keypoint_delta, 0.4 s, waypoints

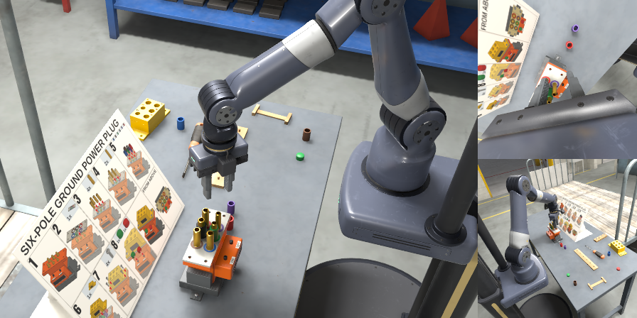R -7 888 874, 0 100 0, 87 0 49, 38. Base. Camera 1893, 3 68 74, 100 -4 0

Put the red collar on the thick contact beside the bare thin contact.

R525621554501501501501500501 B500500500
